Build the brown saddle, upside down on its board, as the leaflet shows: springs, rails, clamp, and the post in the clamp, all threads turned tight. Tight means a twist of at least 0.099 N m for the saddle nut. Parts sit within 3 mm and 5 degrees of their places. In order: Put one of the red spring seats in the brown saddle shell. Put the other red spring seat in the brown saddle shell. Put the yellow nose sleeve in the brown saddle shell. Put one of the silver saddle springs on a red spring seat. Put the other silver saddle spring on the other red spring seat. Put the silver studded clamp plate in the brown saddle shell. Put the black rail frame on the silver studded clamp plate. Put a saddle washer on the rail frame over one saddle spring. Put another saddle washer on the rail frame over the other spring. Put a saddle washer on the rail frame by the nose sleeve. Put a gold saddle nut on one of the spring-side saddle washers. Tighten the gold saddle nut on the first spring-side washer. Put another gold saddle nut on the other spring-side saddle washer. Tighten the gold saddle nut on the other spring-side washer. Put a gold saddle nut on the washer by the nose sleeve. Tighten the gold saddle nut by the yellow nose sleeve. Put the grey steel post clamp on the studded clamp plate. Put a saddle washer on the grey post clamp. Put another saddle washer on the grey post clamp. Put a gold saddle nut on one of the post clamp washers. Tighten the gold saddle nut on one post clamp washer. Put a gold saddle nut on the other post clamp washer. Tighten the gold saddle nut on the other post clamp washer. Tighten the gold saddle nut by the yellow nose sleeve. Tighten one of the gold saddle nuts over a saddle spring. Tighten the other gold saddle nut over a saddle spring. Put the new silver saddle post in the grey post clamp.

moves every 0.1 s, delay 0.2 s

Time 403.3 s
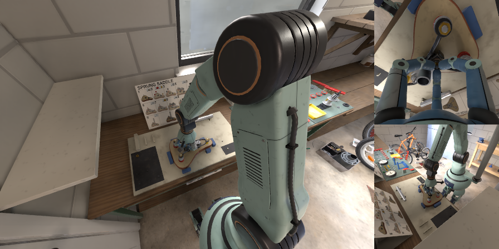C550 R498652338500600501428500569011t500487633i513506633m488507633e523518295 E478551

R500500500500482500500m505497500
R500500500500497500500t500503500m502498500
R499500500500520500500t500503497i496498497m504497496
R499501500500538500500t500504496i495497495m506496494
R500501501500540500500
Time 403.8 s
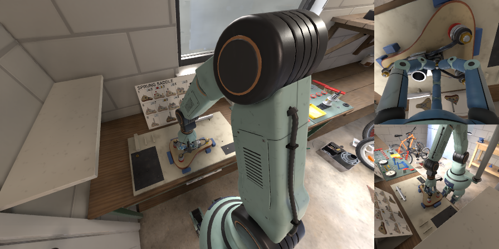C550 R498652338500600501410499543009t500489634i511506634m489507634e524518295 E478551

R500501501500532500500t500503498i496498497m504498497
R500500500500517500500t500501500i498499500m501499500
R500500500500502500500t500499501i500501501m499500501
R500501500500480500500t500497500i502502500m497501500
R500501500500462500500t500497500
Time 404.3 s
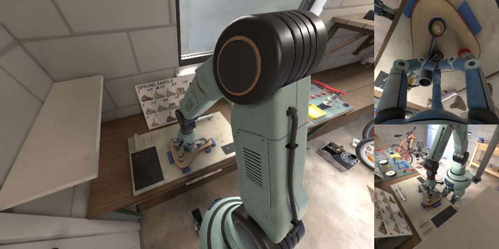C550 R498652338500600501444499583009t500488633i512506633m489507633e523518295 E478551

R500501500500460500500i502501500
R500500500500469500500t500506499i495497499m505497499
R500500500500483500500t500506499i495497499m505497499
R500500500500498500500t500506499i495497499
R500500501500520500500t500502498i496498497m503499497
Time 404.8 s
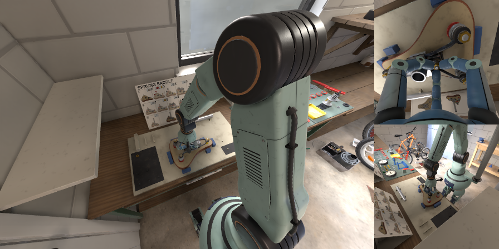C550 R498652338500600501408499540010t500488633i512506633m488506633e523519295 E478551

R500501501500538500500t500503497i495497496m505497496
R500501500500539500500
R500501500500531500500i496499497m503498498
R500501500500519500500t500501500i499500500m501500500
R500501500500503500500t500499500i501501500m499501500
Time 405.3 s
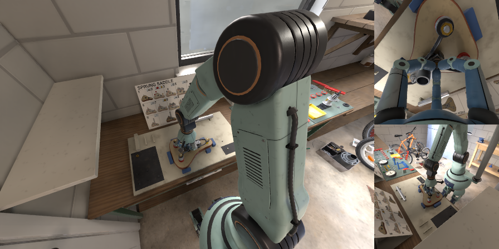C550 R498652338500600501436499577008t500489632i511505633m490506632e524518295 E478551

R500501500500480500500t500497500i503502500m497502500
R500501500500462500500
R500500500500461500500m498501500
R500500500500469500500t500505500i495498500m504498501
R500500500500483500500t500505500i495498500m504498501
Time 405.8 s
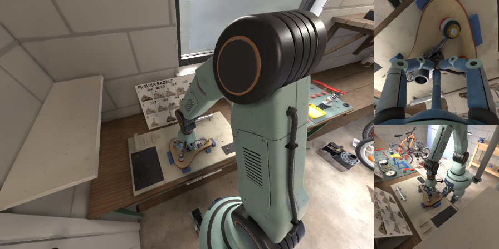C550 R498652338500600501418499557013t500486632i513507633m487507632e523519295 E478551

R500500501500498500500t500505500i495498500m504498500
R500501501500520500500t500502498i497498497m503498497
R499501500500538500500t500503496i495497495m505497495
R499501500500540500500
R500501500500532500500m504497497
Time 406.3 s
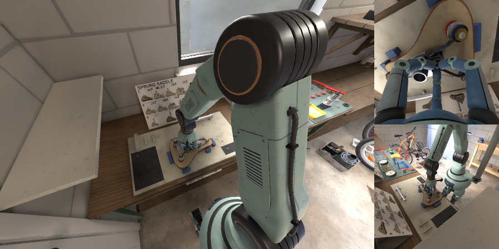C550 R498652338500600501417499556009t500488633i512506634m489507633e524518295 E478551

R500501500500518500500t500504498i494498497m505496497
R500500500500506500500t500505498i493498496
Ri492498496m506495496
Rt500506497i491498495m506494495
R500501501t500504497i493498496m505495496
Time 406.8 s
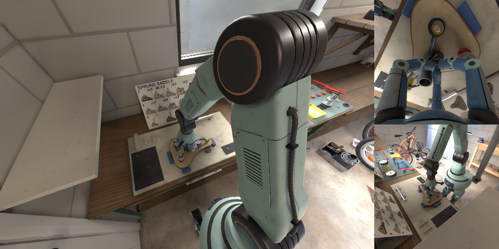C550 R498652338500600501444499583009t500489633i512505633m489507633e523518295 E478551

Rt500501499i498499499m502498499
R500502501500497500500t500499500i501500500m499501500
R500502501500482500500t500498500i502501500m498501500
R500501501500467500500
R500501500500464500500
R500501500500468500500
R500500500500477500500
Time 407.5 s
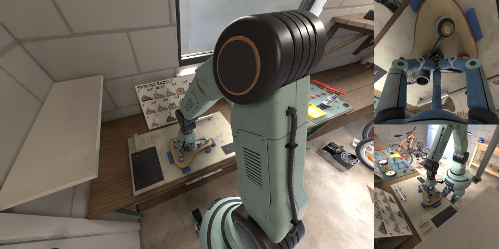C550 R498652338500600501430499572012t500487632i513506633m488508632e523519295 E478551

R500500500500485500500m501500500
R500500500500492500500t500499500i499500500
Ri499501500m500499500
hold
Rt500505500i495498500m504497500
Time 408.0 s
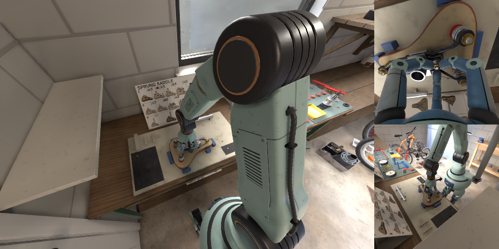C550 R498652338500600501405499532013t500486632i514506633m488508633e523519295 E478551

hold
Rt500505500i495498500
Rt500502498i496498497m503498497
Rt500503497i495497495m505497496
hold
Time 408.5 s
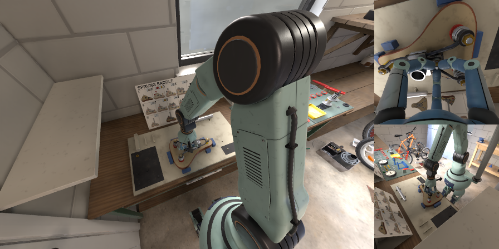C550 R498652338499600501405499532008t500489634i511506634m489506634e523519295 E478551

Rm504497497
hold
Ri494497496m505497496
hold
Rt500504497i493496495m507496495
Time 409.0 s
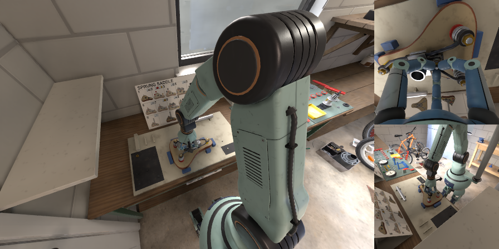C550 R498652338500600501405499532008t500488633i511506633m490506633e523519295 E478551

hold
Rt500505496i492495494m508496494
R500500500500501500500
R500500500500509500500t500506496i491494493m510495493
R500500500500517500500
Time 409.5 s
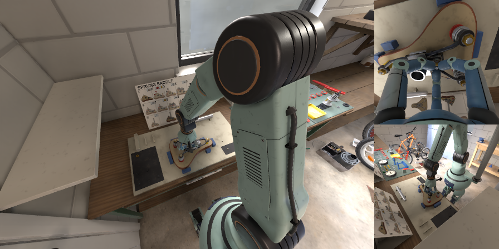C550 R498652338500600501405499532008t500489632i511506632m490506632e523519295 E478551

R500500500500521500500t500507495i489494492m511495492
R500500500500521500500
R500500500500521500500t500508494i488493490m512494490
R500500500500522500500
R500500500500521500500t500509493i487492489m514493489
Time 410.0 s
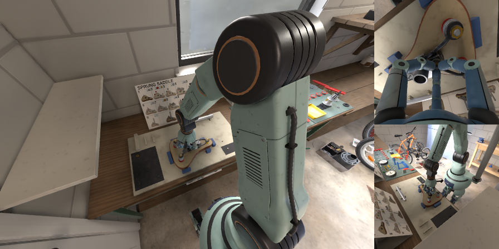C550 R498652338500600501421499562008t500489632i510506632m490506632e523519295 E478551

R500500500500519500500
R500500500500512500500t500510493i486491488m515493488
hold
Rt500511492i485490487m516492487
Rt500512491i484490486m517492486
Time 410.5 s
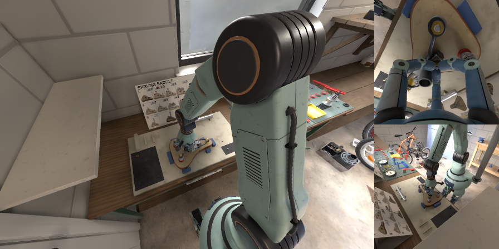C550 R498652338500600501444499583008t500489632i510506632m490506632e523519295 E478551

Rt500509494i487492490m513493490
Rt500503498i495497497m505498497
R500500501500497500500t500499500i501500500m499500500
R500500501500480500500t500498500i502501500m498501500
R500500500500462500500t500498500
R500500500500461500500
R500500500500469500500i496498500m504498500
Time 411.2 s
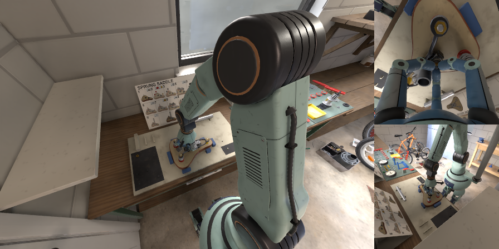C550 R498652338500600501439499580008t500488632i511506632m489505632e523519295 E478551

R500500500500483500500
R500500500500497500500i500499500
R500501500500519500500t500503498i496497496m504498496
R500501500499538500500m504499496
R500501499499540500500
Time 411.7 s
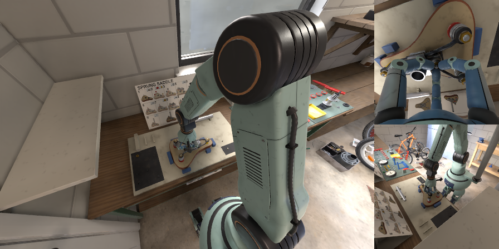C550 R498652338499600501408499539010t500486632i511506633m489505633e524518295 E478551

R500501499500532499500t500502499i496499498m503498498
R500500500500517499500t500501500i499500500m501499500
R500500500500502500500t500498501i501501501m499499501
R500501500500480501500i502501501
R500501500500462501500
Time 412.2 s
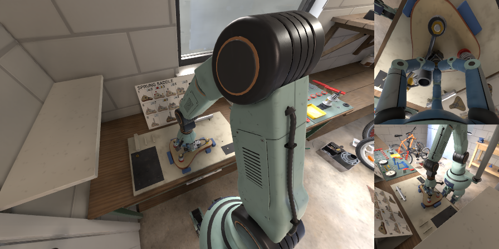C550 R498652338501600500444500583008t500487632i511505632m490507632e523519295 E478551

R500500500500461500500t500500499
R500500500500468500500t500505500i500501500
R500500500500483500500m500501500
R500500500500498500500t500502501
R499501500500520500500t500501498i495497497m506497496
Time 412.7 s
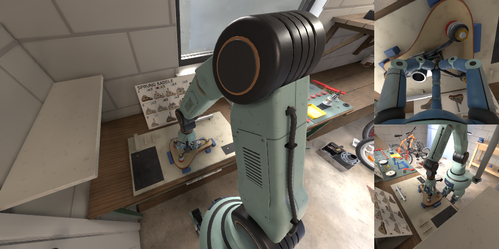C550 R498652338500600500409500542011t500487632i512506633m489506633e523519295 E478551

R499501500500538500500t500501498
R499501500500541500500t500502498i495497497
R500501500500533500500i496499498m504497498
R500501500500518500500t500501499i499500499m502499499
R499501500500503500500t500499500i501501500m499501500
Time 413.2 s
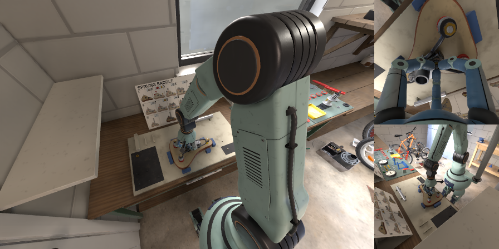C550 R498652338500600500432500573010t500487632i512505632m489506632e523519295 E478551

R499501500500481500500
R500500500500462500500
R500500500500461500500
R500500500500468500500t500504501i496499501m504498501
R500500500500483500500
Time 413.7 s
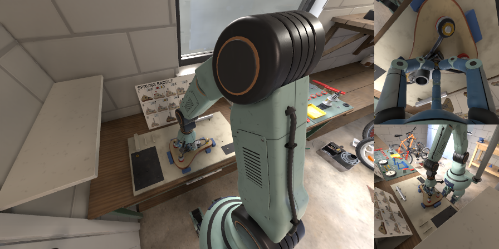C550 R498652338500600500423500564012t500486632i513506632m488507632e523519295 E478551

R500500500500498500500t500502500i496498500m504498500
R500501500500520500500t500502498i497498497m503498497
R500501500500538500500t500504497i495497496m506497495
R500501500500541500500
R500501500500532500500m505497496
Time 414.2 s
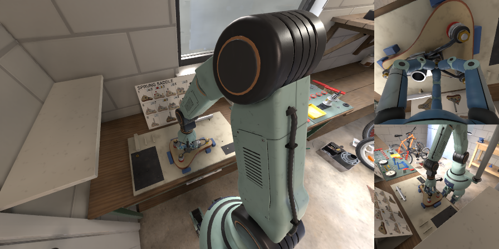C550 R498652338500600500413500548008t500488633i511505633m490506634e523519295 E478551

R500501500500518500500t500503498
hold
hold
Ri497498498m504497498
R500501500500497500500t500501499i499499499m501499499
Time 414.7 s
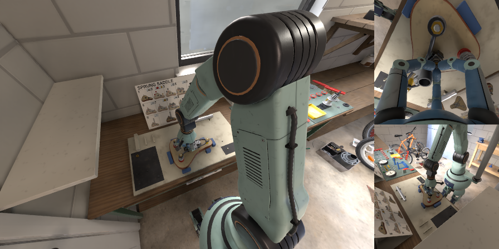C550 R498652338500600500444499583008t500488633i510506633m490506633e523519295 E478551

R500501500500482500500t500499500i501501500m499501500
R500501500500467500500t500497500i502501500m498502500
R500501500500463500500
R500500500500469500500m499501500
R500500500500477500500
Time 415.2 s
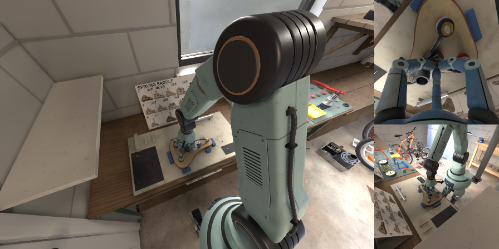C550 R498652338500600500425499566010t500487632i511506632m489506633e523519295 E478551

R500500500500485500500m499500500
R500500500500492500500
hold
hold
Rt500505500i495498500m505497500
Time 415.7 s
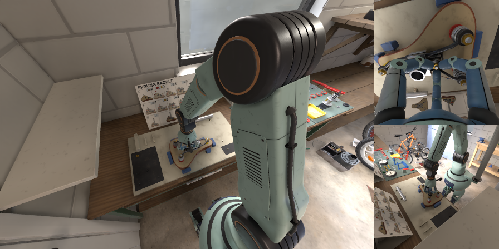C550 R498652338499600500406499533013t500485632i512507633m488507633e523519295 E478551

hold
Rt500505500i498499500
Rt500502497i496498496m504498496
Rt500503497i495497495m505497495
hold
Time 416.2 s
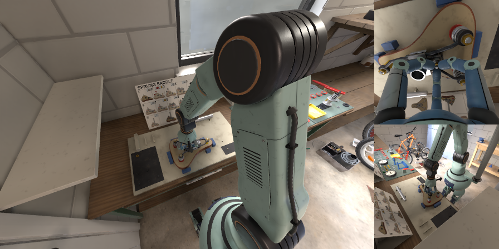C550 R498652338499600500406499533009t500488634i511506634m489507634e523518295 E478551

hold
Ri494497496m506497496
Rt500504497i493496495m507496495
hold
Rt500505496i492495494m508495494
hold
Rt500507496i490495493m509495493
R500500500500501500500i490494493m510494493
R500500500500509500500t500508495i489494492m511494492
R500500500500517500500
R500501500500521500500t500509494i488493490m512493490
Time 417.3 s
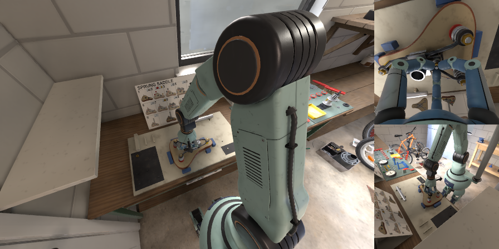C550 R498652338499600500406499535009t500487632i511506633m489506633e523519295 E478551

R500501500500522500500
R500500500500521499500i486492489m513492489
R500500500500521499500t500510493m514492488
R500500500500521500500i485492488
R500500500500520500500t500511492i484491488m515491487
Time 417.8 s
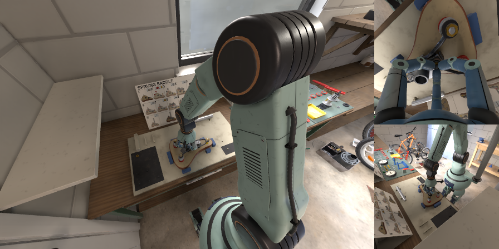C550 R498652338500600500424500565009t500488632i511506632m489506633e523519295 E478551

R500500500500513500500i484491487m516491486
hold
Rt500513491i483490486m518491485
hold
Rt500510493i487492490m514493489
Rt500503498i495497497m505497497
R500501500500496500500t500499500i501500500m499500500
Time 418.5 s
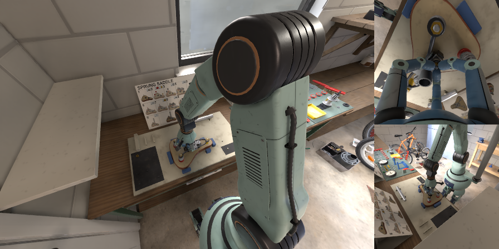C550 R498652338500600500445500583009t500488632i511506633m489506633e523519295 E478551

R500501500500479500500t500498500i502501500m498501500
R501501500500462500500
R501501500500461500500m499501500
R500500500500469500500t500505500i496498500m505498500
R500500500500482500500
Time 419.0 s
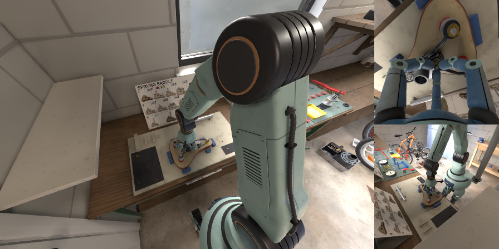C550 R498652338500600500418500557013t500486632i512507633m487507633e523519295 E478551

R500500500500497500500t500505500m505497500
R500500500500520500500t500502498i497498497m504498497
R500501500500538500500t500503497i495497495m505497495
R499501500500540500500
R500501500500533500500t500502498i496498497m503498497
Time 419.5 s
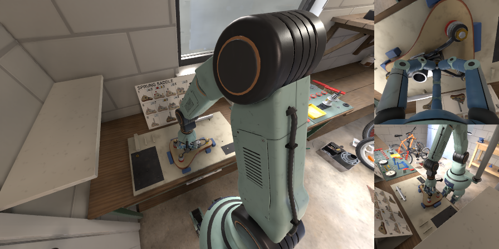C550 R498652338500600500417500555008t500489633i511506633m490506634e523519295 E478551

R500501500500518500500t500501500i499499500m501499500
R500501500500503500500t500499501i501501501m499501501
R500501500500480500500t500497501i503502501m497502501
R500501500500462500500t500497500
R500501500500461500500
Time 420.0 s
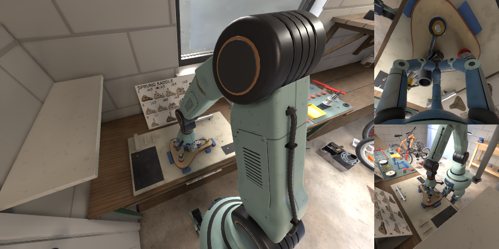C550 R498652338500600500439500580008t500488633i511506632m490506633e523519295 E478551

R500500500500469500500t500506500i495497500m505497499
R500500500500483500500t500505500i495497499
R500500500500498500500t500503500i495497499m503498499
R500500500500520500500t500502497i496498496m505497496
R500501500500538500500t500504496i495497495m506496494
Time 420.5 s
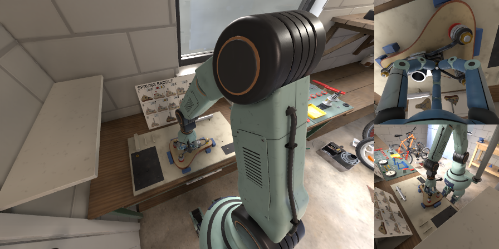C550 R498652338500600500408500538009t500488634i511507634m489507634e523519295 E478551

R500501500500539500500
R500501500500531500500t500503498i496498497m504497497
R500500500500517500500t500501500i498499500m501499500
R500500500500503500500t500499501i500501501m499500501
R500501500500480500500t500497500i502502500m497501500
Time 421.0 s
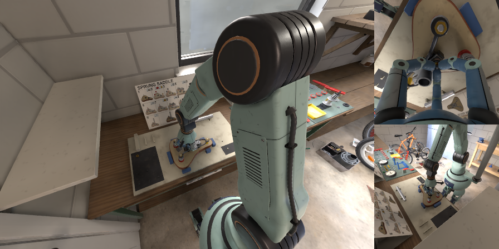C550 R498652338500600500440500580009t500488632i512506633m490507633e523519295 E478551

R500501500500462500500m498501500
R500501500500461500500t500498500
R500500500500469500500t500505500i495497500m505497500
R500500500500483500500i495497500
R500500500500498500500t500505500
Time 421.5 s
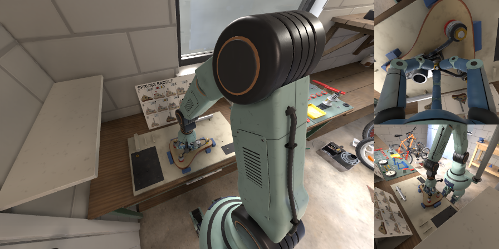C550 R498652338500600501412500547014t500485633i514508633m488507633e523519295 E478551

R500500500500520500500t500502498i497498497m504498497
R500501500500538500500t500503497i494497495m506497495
R499501500500540500500m506496495
R500500500500532500500
R500500500500518500500t500504497
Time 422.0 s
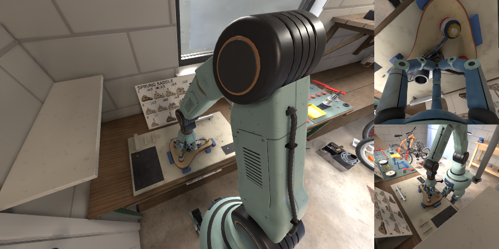C550 R498652338500600501427500569008t500489633i511506633m490506633e523519295 E478551

hold
Ri494496496m507497495
R500501500500500500500t500505497i493496495m508496494
hold
Rt500504497i494496496m507497495
R500500500t500501499i498499499m502499499
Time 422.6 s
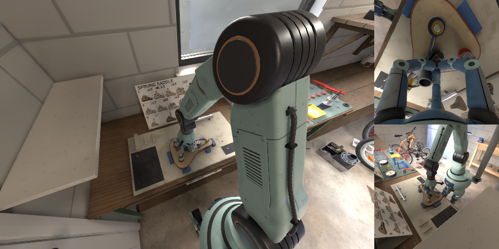C550 R498652338500600501444500583007t500489632i511506633m490505633e523519295 E478551

R500500500500497500500t500499500i501500500m499501500
R500500500500482500500t500497500i503501500m497501500
R500500500500466500500
R500500500500464500500i502501500m498501500
R500500500500469500500i500501500m499501500
